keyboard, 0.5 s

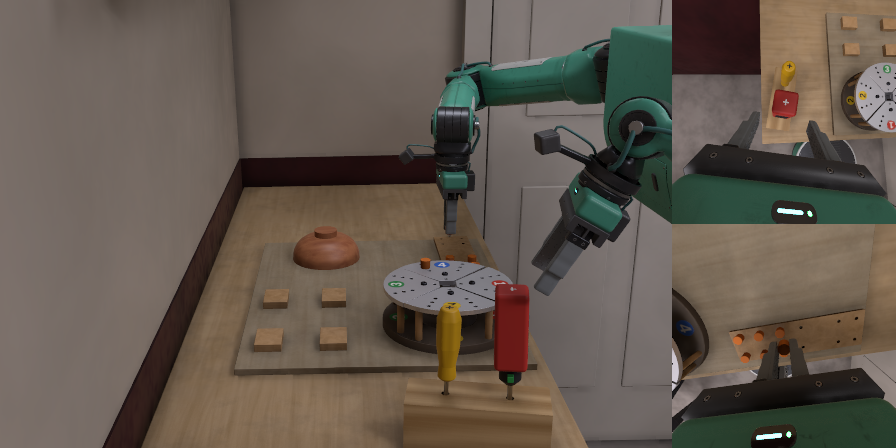R 220 536 1545, -1 100 0, 0 0 100, 17. L 251 383 926, -48 87 9, 19 0 98, 70. Base. Camera 635, -1 32 95, 100 2 0

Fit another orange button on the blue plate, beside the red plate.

R> a5 r39 s135 x17 L> f1 s1
